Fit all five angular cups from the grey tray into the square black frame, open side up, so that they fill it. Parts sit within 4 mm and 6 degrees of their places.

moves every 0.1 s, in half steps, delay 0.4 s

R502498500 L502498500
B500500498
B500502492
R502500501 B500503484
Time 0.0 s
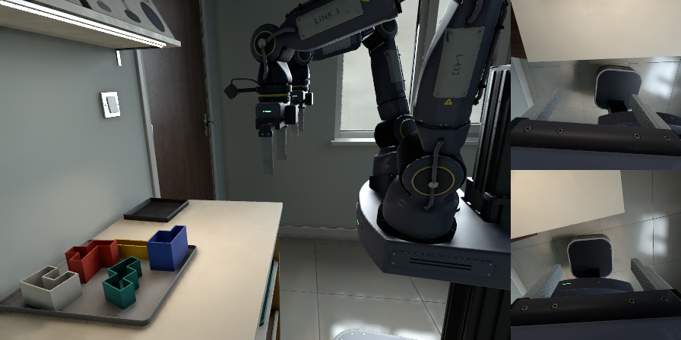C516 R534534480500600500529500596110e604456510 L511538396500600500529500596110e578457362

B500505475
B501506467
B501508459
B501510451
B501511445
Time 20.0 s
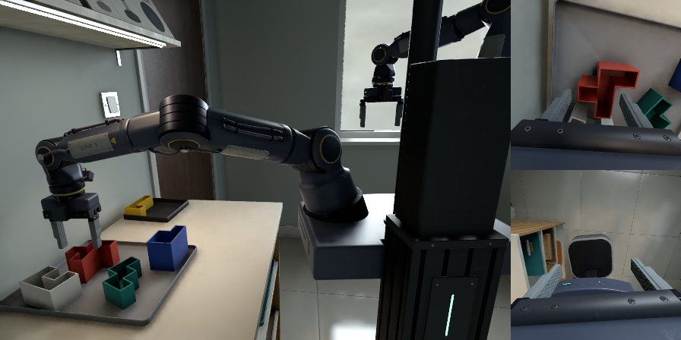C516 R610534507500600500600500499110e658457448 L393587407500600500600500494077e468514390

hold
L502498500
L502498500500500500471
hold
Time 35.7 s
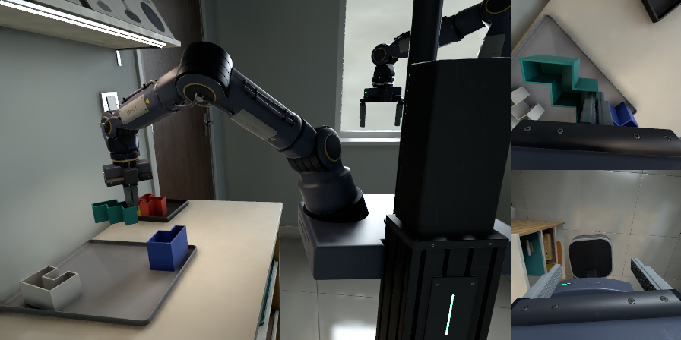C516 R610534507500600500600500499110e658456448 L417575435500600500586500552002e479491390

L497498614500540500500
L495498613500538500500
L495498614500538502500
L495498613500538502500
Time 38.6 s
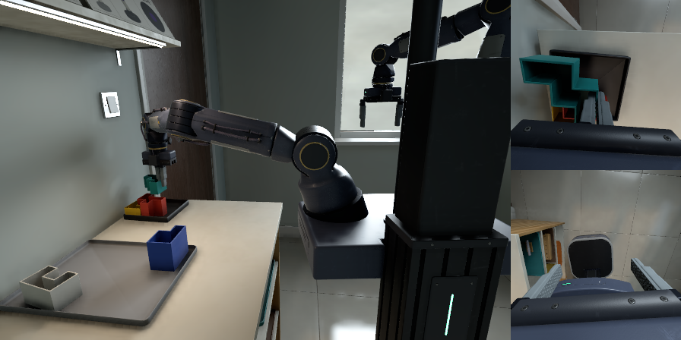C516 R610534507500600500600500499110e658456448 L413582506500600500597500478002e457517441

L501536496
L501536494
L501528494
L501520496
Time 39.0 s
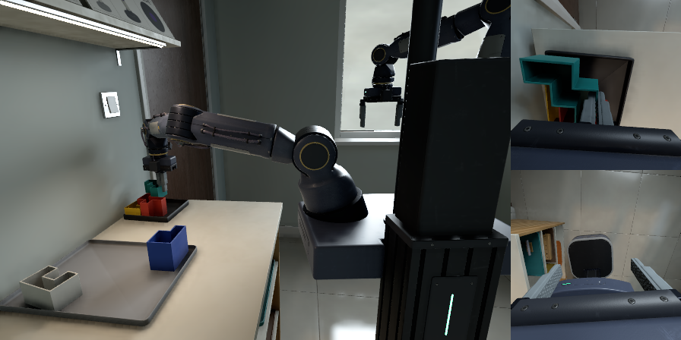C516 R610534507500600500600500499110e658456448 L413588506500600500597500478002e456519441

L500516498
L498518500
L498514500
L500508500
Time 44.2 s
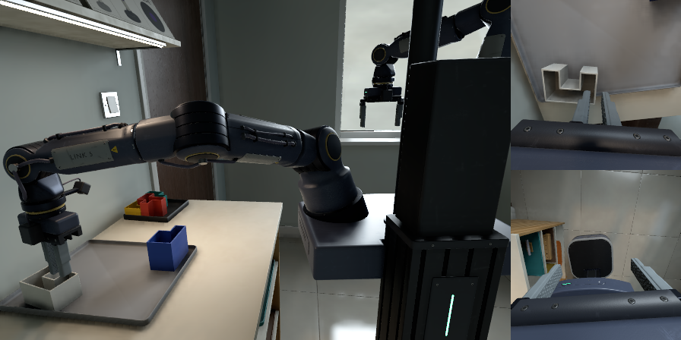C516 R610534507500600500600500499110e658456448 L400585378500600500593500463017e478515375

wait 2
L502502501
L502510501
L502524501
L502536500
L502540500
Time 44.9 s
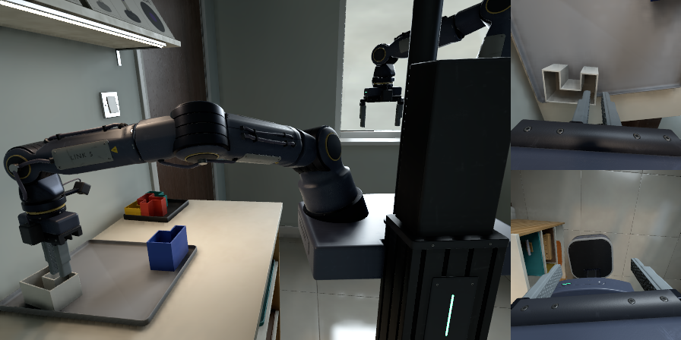C516 R610534507500600500600500499110e658457448 L400586378500600500593500463017e478516375

L502538500
L502528501
L502518501
L502508500
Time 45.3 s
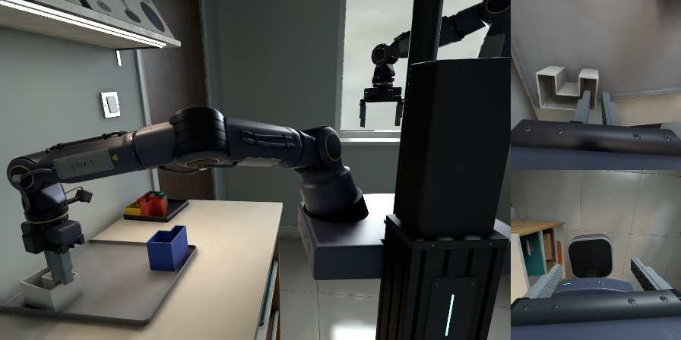C516 R610534507500600500600500499110e658457448 L400592378500600499593500463017e477518375

hold
hold
L502496501500500500483
hold
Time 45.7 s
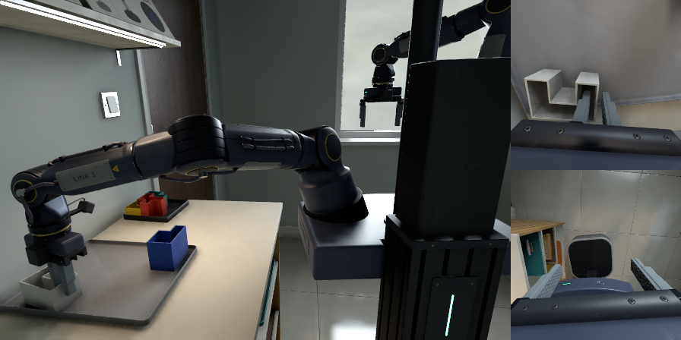C516 R610534507500600500600500499110e658456448 L400597378500600500593500463017e477521374

hold
hold
hold
hold
hold
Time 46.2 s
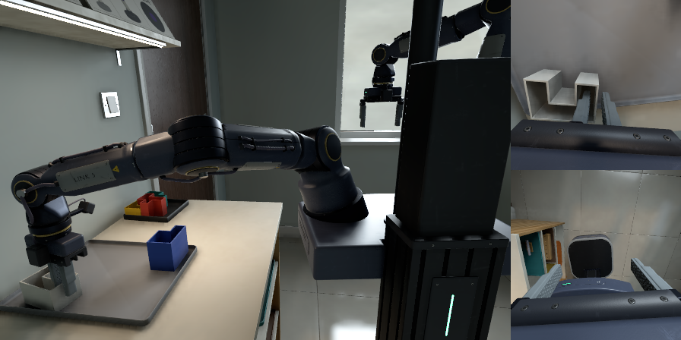C516 R610534507500600500600500499110e658456448 L400597378500600500593500463017e477521374

hold
L502486500
L502468500
L500440500
L500418502500498502500
L504408516500494502500
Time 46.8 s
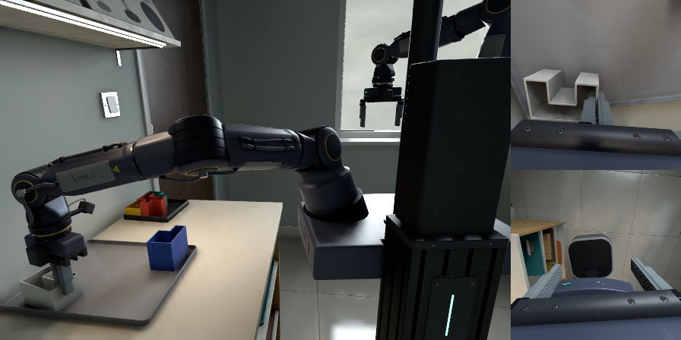C516 R610534507500600500600500499110e658457448 L400597378500600500593500463002e477521374

L508416531502486500500
L510438559502478500500
L515462579500468500500
L519482594500464500500
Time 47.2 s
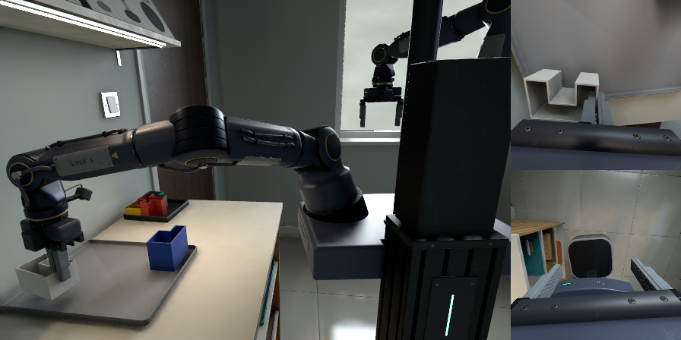C516 R610534507500600500600500499110e658456448 L400587378500600500593500463002e478516375

L518492597502462500500
L519498600502460500500
L518498599500460500500
L518498599500460500500e487472538
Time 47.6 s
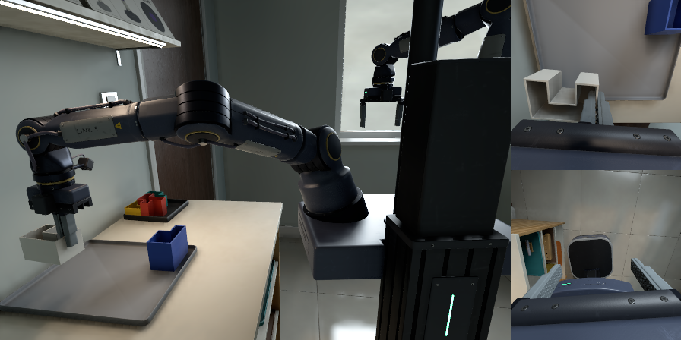C516 R610534507500600500600500499110e658457448 L402575387500600500597500474002e479506378

L518498597502462500500
L518498599502460500500
L515496595500460500500
L516496597500460500500
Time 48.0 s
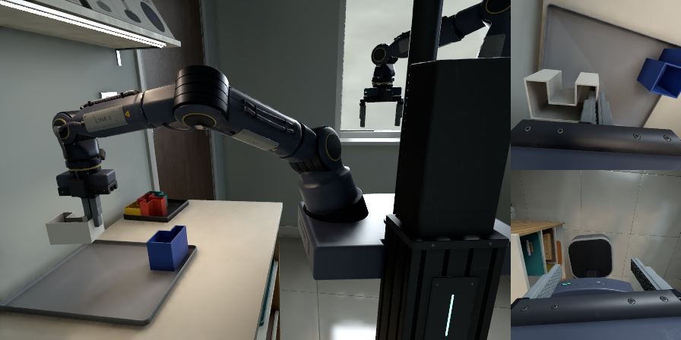C516 R610534507500600500600500499110e658457448 L405573409500600500600500506002e478501383

L518498599500462500500
L518498599502462501500
L518496599502460501500
L518498599500460500500
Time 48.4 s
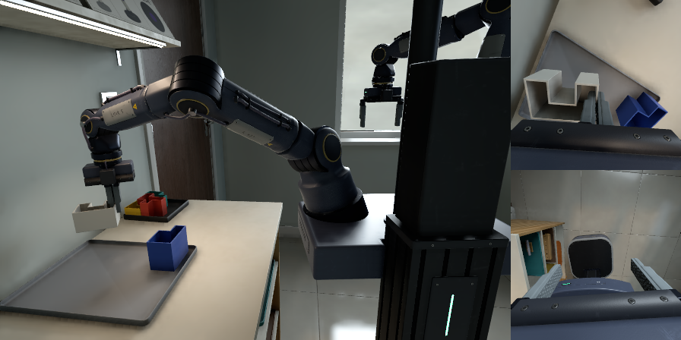C516 R610534507500600500600500499110e658456448 L409573429500600500594500533002e475496392

L518498597500460500500
L518498599500460500500
L517496595500462500500
L518496597502462500500
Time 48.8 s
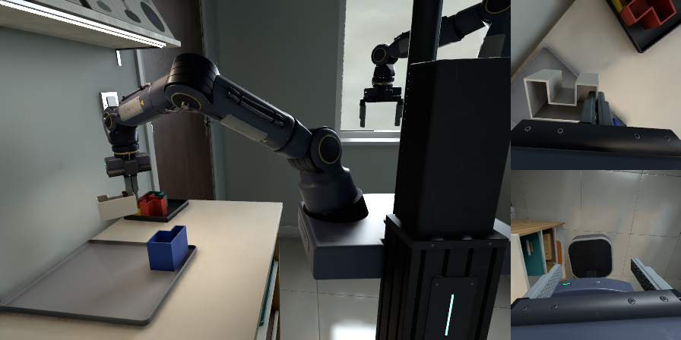C516 R610534507500600500600500499110e658456448 L412573450500600500582500558002e471494402

L517498595502460501500
L518498597500460502500
L517498595500462500500
L517498586500466500500
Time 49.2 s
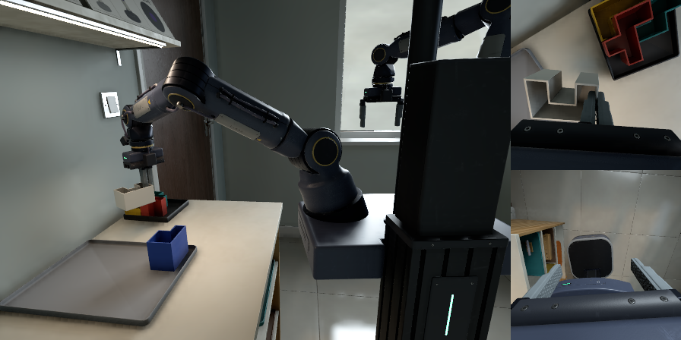C516 R610534507500600500600500499110e658456448 L415573468500600500565500576002e466495414

L514504575500470500500
L510516549500478502500
L506526523502488501500
L504526507
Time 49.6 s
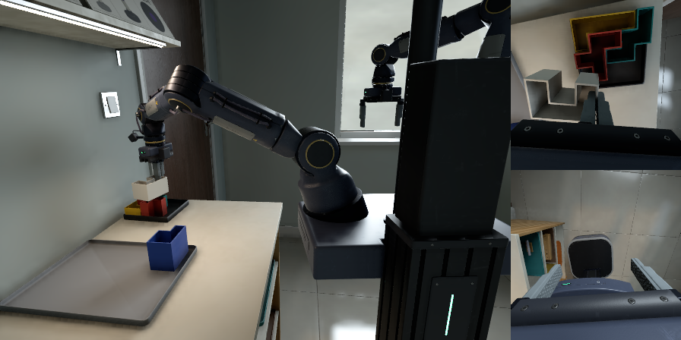C516 R610534507500600500600500499110e658456448 L418573490500600500538500592002e463498427

L502520501
L502510500
hold
hold
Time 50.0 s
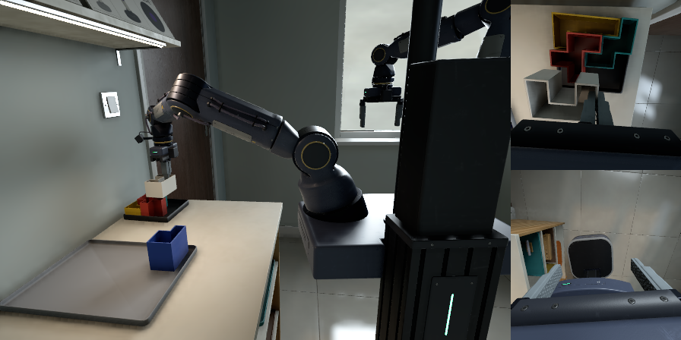C516 R610534507500600500600500499110e658456448 L420577501500600500523500597002e461502436

hold
L501496498498500500500
L503498497
L503502497498498499500
L503504495
L501504496
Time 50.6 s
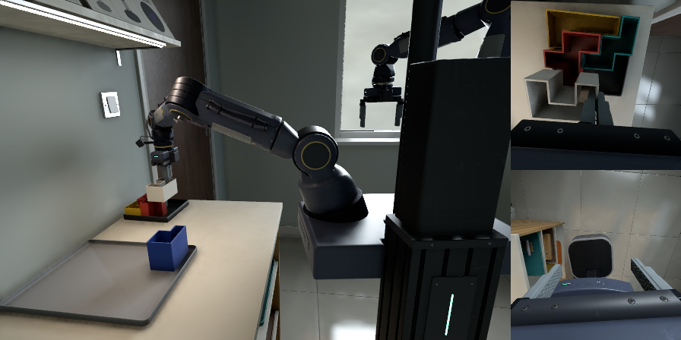C516 R610534507500600500600500499110e658456448 L420580502500600501522499597002e461504436

L501504498
L503504497
L503504497
L501504498
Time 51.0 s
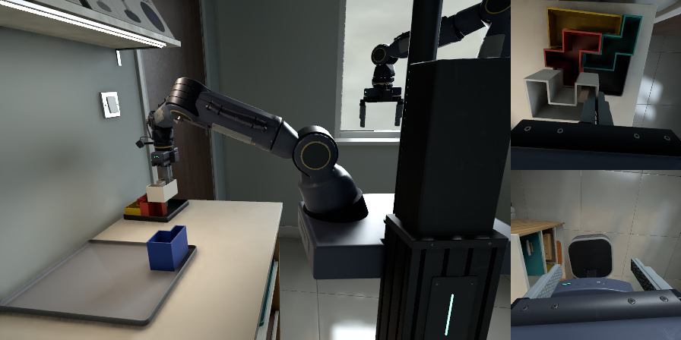C516 R610534507500600500600500499110e658456448 L420581502501600499522500598002e460504437

L502504500
L502500500
L501498498
hold
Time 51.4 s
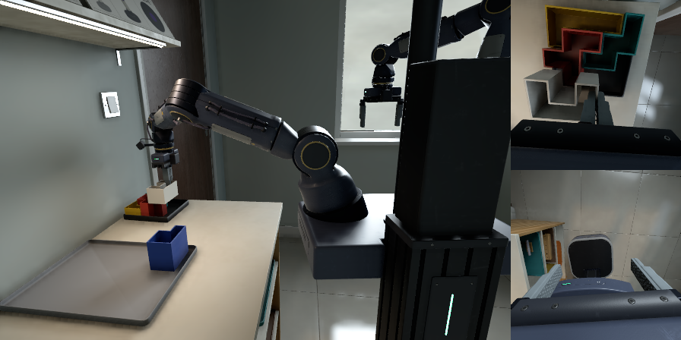C516 R610534507500600500600500499110e658456448 L421582502501600499522501598002e460505437

hold
hold
hold
L503496497
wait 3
L502504500
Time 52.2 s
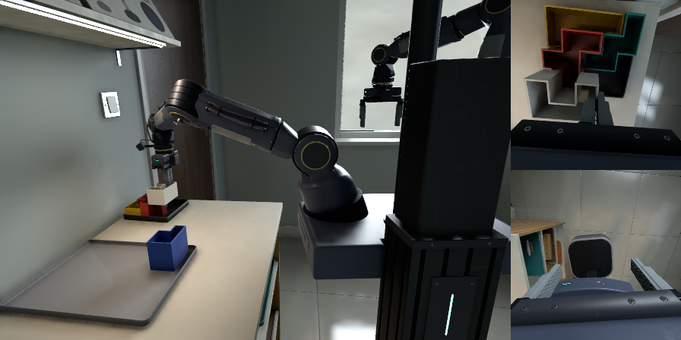C516 R610534507500600500600500499110e658456448 L420583502500600499522500598002e460505437

L502510501500502502500
L502516500
L502518500
L501522498
L500524500
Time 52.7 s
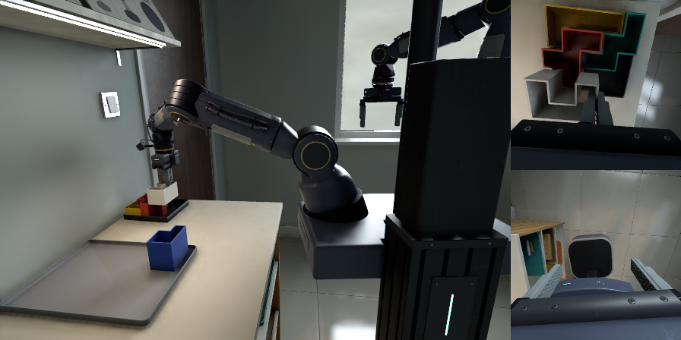C516 R610534507500600500600500499110e658456448 L421583502500600499522500598002e460505437

L500524500
L500524500
L500520498
L500516498
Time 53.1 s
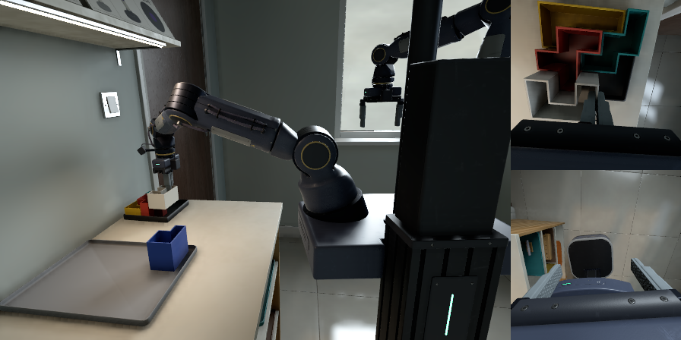C516 R610534507500600500600500499110e658456448 L421587502500600500522500597002e459507437

L501516496
L503518495
L503516495e499504504
L501510498
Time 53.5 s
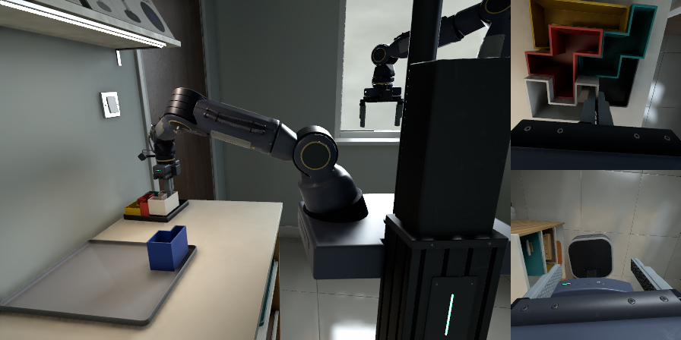C516 R610534507500600500600500499110e658456448 L420593502500600500522501597002e458510438

hold
hold
hold
L501498498500500500512
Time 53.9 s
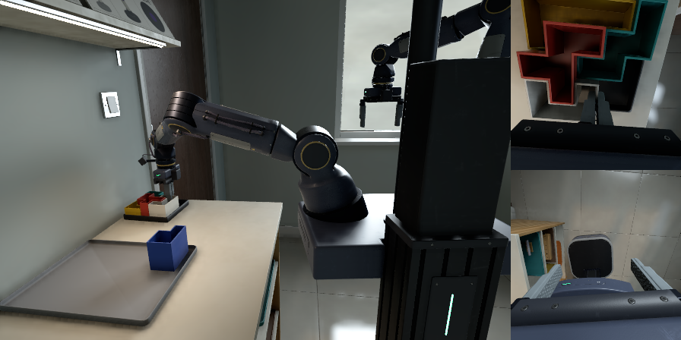C516 R610534507500600500600500499110e658456448 L420597502500600500522500597002e458512438

hold
hold
hold
hold
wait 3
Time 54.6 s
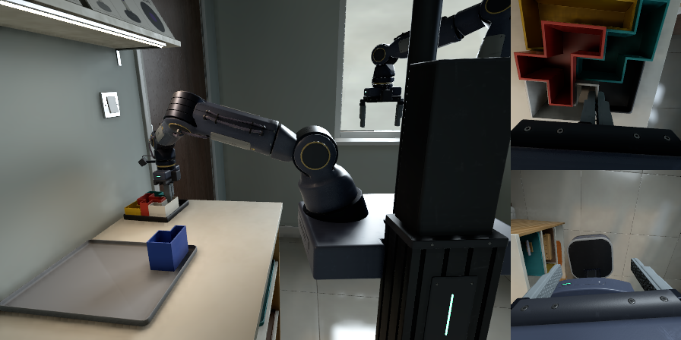C516 R610534507500600500600500499110e658456448 L420597502500600500522500597003e458512438

L501484498
L501466498
L503438497
L504420491500500500540
L507426469500500500540
L513446445500498500540
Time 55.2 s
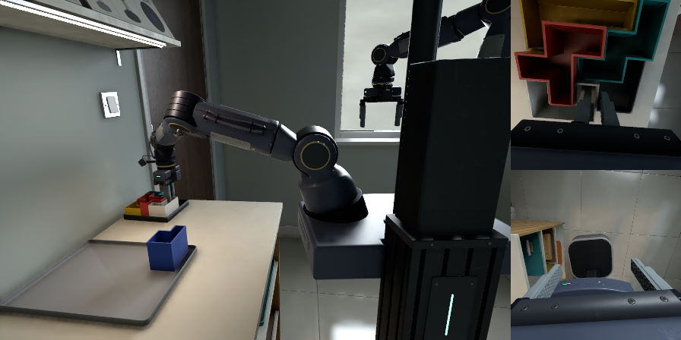C516 R610534507500600500600500499110e658456448 L420597502500600499522501597014e458511438

L519470419500498500540
L523486400500498500540
L524498389500498500529
L524498389
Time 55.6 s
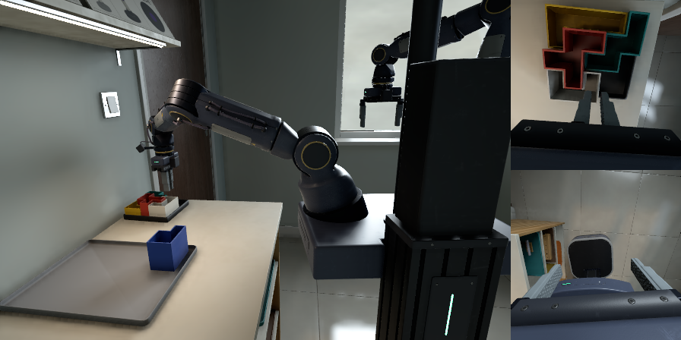C516 R610534507500600500600500499110e658456448 L421583499500600500522501597019e460503435

L525498391500498498500e546452437
L525498391500496498500
L525498391
L524498389500498500500
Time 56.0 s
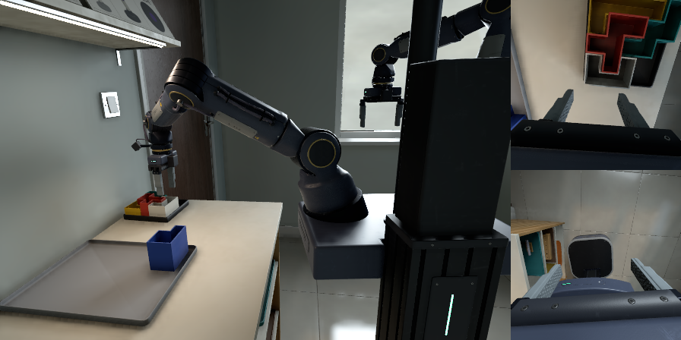C516 R610534507500600500600500499110e658456448 L425579480499600500521501598077e466493420

L523498391500498500500
L524498389500496500500
L525498393
L525498393500498500500
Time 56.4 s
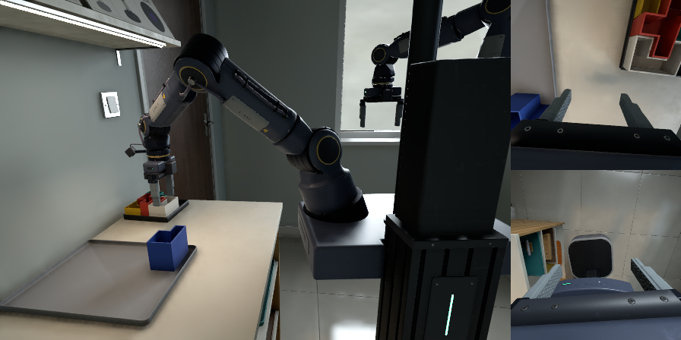C516 R610534507500600500600500499110e658457448 L429579458500600500519501598077e476484407

L523500393500498500500
L523498402
L519498425500498500500
L512498450
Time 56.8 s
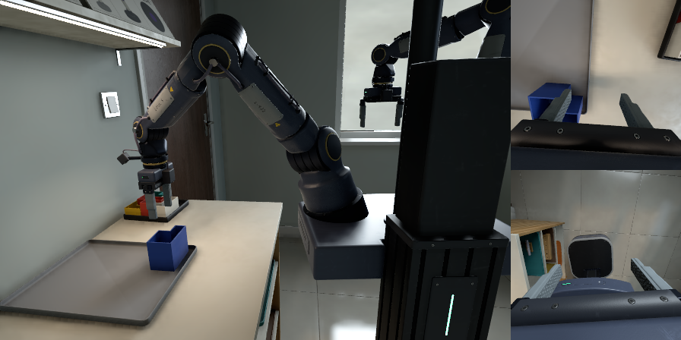C516 R610534507500600500600500499110e658457448 L433579438500600500517500599077e487478398

L506500476
hold
hold
hold
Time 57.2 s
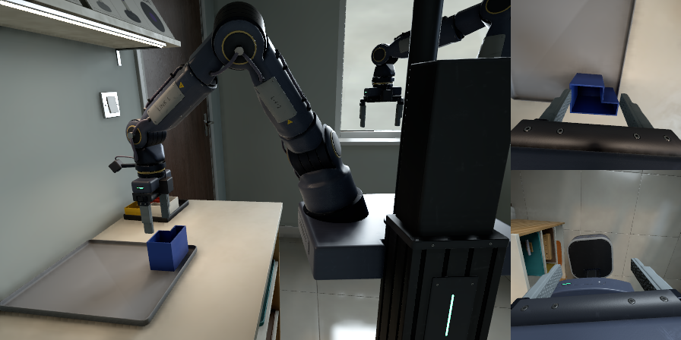C516 R610534507500600500600500499110e658457448 L438579416499600500516500599077e497475390

hold
hold
L500498502
hold
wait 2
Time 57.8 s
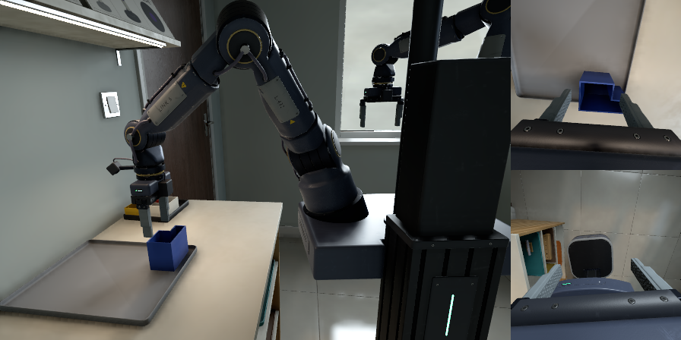C516 R610534507500600500600500499110e658457448 L439579413499600500516500599077e498475389

L501504498
L501512498
L502526500
L502536500
L500542500
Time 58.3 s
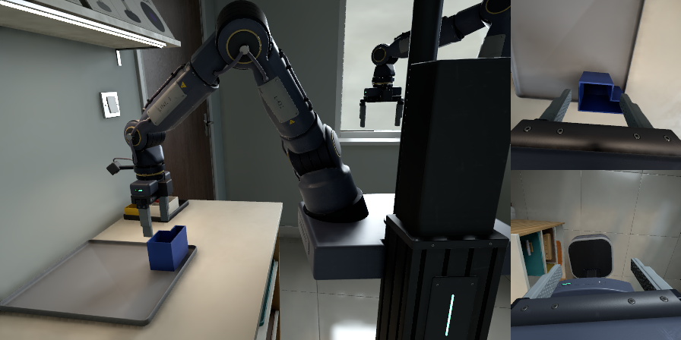C516 R610534507500600500600500499110e658457448 L439579414500600500516500599077e498475389

L502538500
L502530500
L502518500
hold
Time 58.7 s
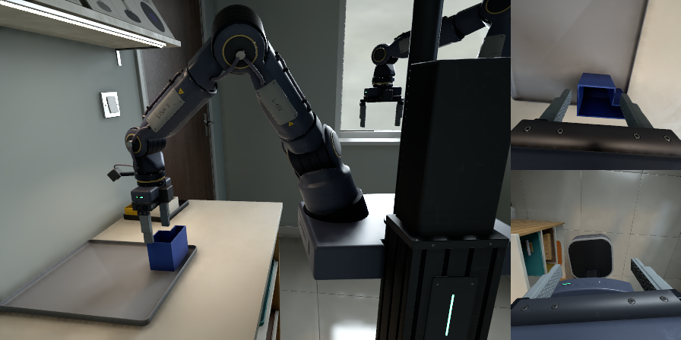C516 R610534507500600500600500499110e658457448 L439584414500600500516500599077e495478388

hold
hold
L502498500500498500471
hold
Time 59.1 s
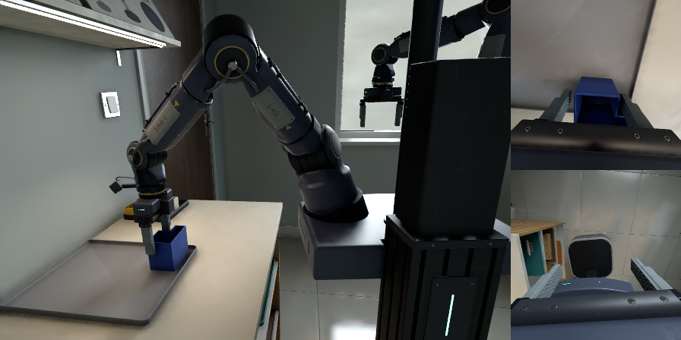C516 R610534507500600500600500499110e658457448 L438591414500600500516500599077e492481387

L502498500500500500500
hold
hold
hold
hold
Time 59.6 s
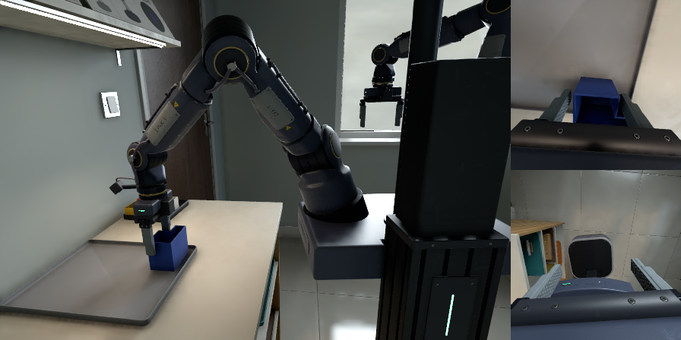C516 R610534507500600500600500499110e658457448 L438591414500600500515500599077e492481387

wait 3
L502486500
L502468500
L502438500
L500414502500498500500
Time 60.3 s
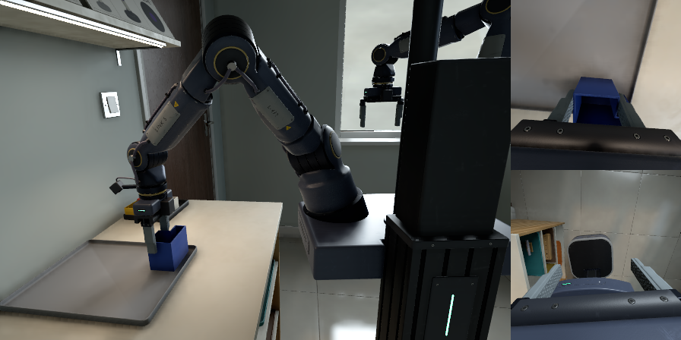C516 R610534507500600500600500499110e658457448 L439591414500600500515500599062e492481387

L499406515500494500500
L496416532500486500500
L491442554500476500500
L487466573500466500500
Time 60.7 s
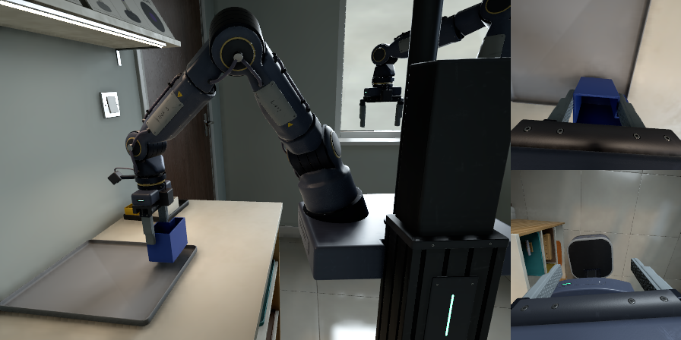C516 R610534507500600500600500499110e658457448 L438583414499600500515500599062e495478388

L486486584502462500500
L486494584502460500500
L488498583500460500500
L486498586500460500500
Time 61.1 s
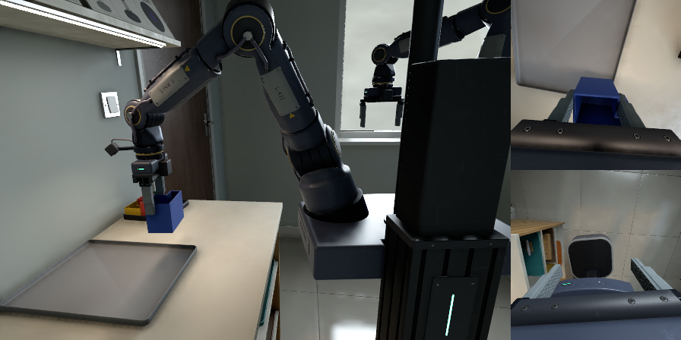C516 R610534507500600500600500499110e658457448 L437569420499600500505500600062e500470396

L486498586500460500500
L486498586500460502500
L486498586500460502500
L486498586502460501500
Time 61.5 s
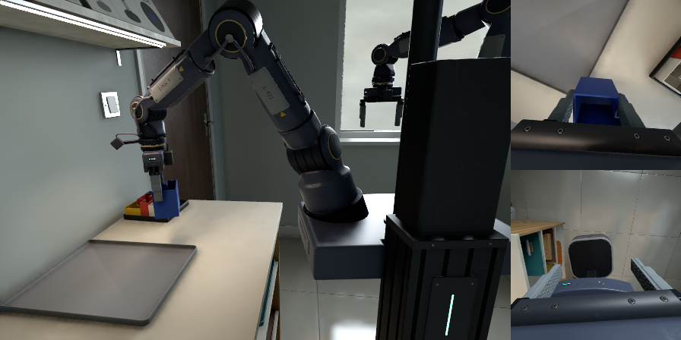C516 R610534507500600500600500499110e658457448 L434567439500600499474501596062e494469405

L486498584502460500500
L486498586500460500500
L488496585500460500500
L488496585500460502500
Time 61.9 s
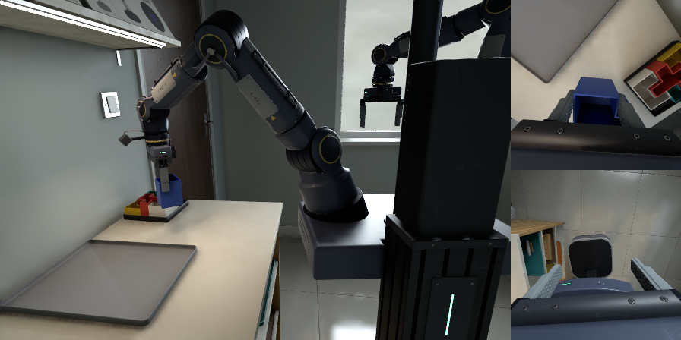C516 R610534507500600500600500499110e658457448 L431567455500600499451501587062e486473412

L488498583500460502500
L486498586500458502500e460546547
L484498586500458502500
L486498584502460501500e464550554
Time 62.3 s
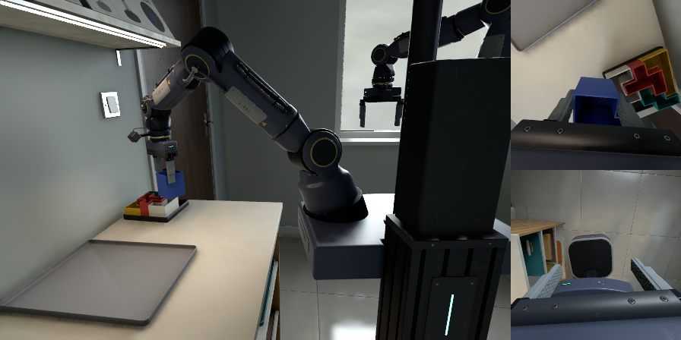C516 R610534507500600500600500499110e658457448 L428567473500600499428501569062e477479420

L488498577502464501500e470548553
L490502568502468500500
L493514545500478500500
L496526524500488502500e486530520
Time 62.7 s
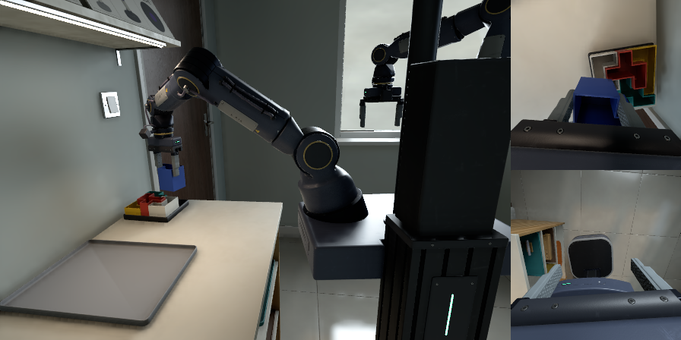C516 R610534507500600500600500499110e658457448 L424567493500600499409500542062e469488431

L500528508e486526503
L502520500e489520497
L501510498e493512498
L501502498
